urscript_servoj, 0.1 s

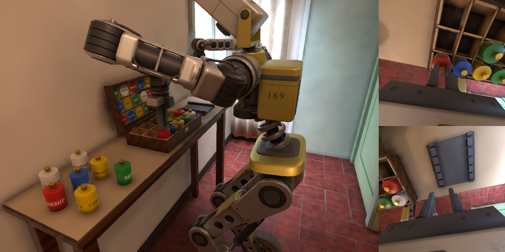R joints 121 74 -112 124 -79 92 -131, 345 -302 143, 0 0 -100, -1 -100 0, 34. L joints 118 33 -118 127 -77 68 -96, 323 104 93, 0 0 -100, -2 -100 0, 15. Torso joints 319. Base. Camera -134 808 436, 41 -83 -39, -90 -43 -3
servoj([2.1106, 1.2946, -1.9546, 2.1616, -1.3765, 1.6085, -2.2845]) # right
rq_move(177) # right
servoj([2.0644, 0.5790, -2.0519, 2.2164, -1.3421, 1.1784, -1.6670]) # left
rq_move(221) # left
set_torso([0.319])
set_base([0.000, 0.000, 0.0000])

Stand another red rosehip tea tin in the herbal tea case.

servoj([2.0460, 0.5741, -2.0654, 2.2177, -1.3702, 1.1632, -1.6553]) # left
rq_move(255) # left
set_base([0.000, 0.000, 0.0001])
